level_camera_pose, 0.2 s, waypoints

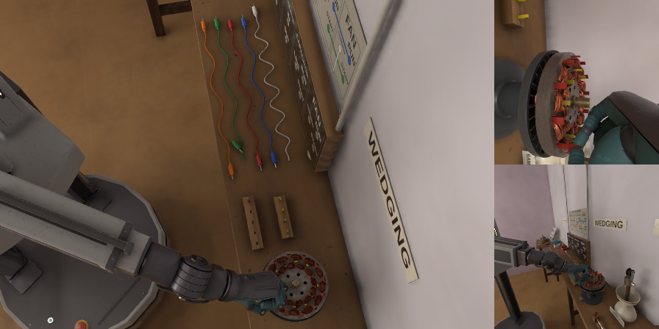R 61 1195 102, 42 70 -58, 84 -6 53, 0, tips 17 40 103, 20 54 102, 7 33 77, -8 29 70, -17 31 61. Base. Camera 1342, 0 94 35, 100 0 0
R515799276542570442584494553000t500500500i500500500m500500500r500500500l500500500 B500500500

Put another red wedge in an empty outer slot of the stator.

Rt501502499i501498499r500500499l500500501
